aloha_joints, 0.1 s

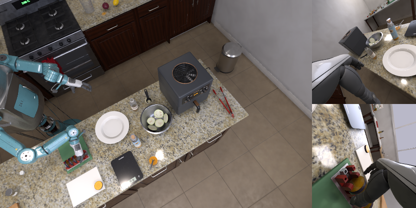R joints 64 43 -76 81 37 -113 87, 455 -413 68, -45 -21 -87, 43 -90 0, 51, tips 15 2 125, 15 92 126, 6 43 74. L joints 74 -6 -42 77 18 -106 45, 561 -15 299, 0 0 -100, -100 0 0, 96, tips 15 12 123, 21 -106 124, 4 -106 125. Torso joints 419. Base. Camera 1086 -737 1418, -2 43 -90, 99 -12 -8
[1.289, -0.112, -0.738, 1.350, 0.322, -1.856, 0.783, 1.00, 0.015, 0.012, 0.123, 0.021, -0.106, 0.124, 0.004, -0.106, 0.125, 1.119, 0.753, -1.327, 1.421, 0.640, -1.977, 1.526, 0.53, 0.015, 0.002, 0.125, 0.015, 0.092, 0.126, 0.006, 0.043, 0.074, 0.419, 0.000, 0.000, 0.000]

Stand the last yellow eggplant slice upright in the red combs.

[1.289, -0.112, -0.738, 1.350, 0.322, -1.856, 0.783, 1.00, 0.015, 0.012, 0.123, 0.021, -0.106, 0.124, 0.004, -0.106, 0.125, 1.137, 0.789, -1.293, 1.459, 0.640, -1.974, 1.544, 0.54, 0.016, 0.002, 0.125, 0.015, 0.092, 0.126, 0.006, 0.043, 0.074, 0.419, 0.000, 0.000, 0.000]
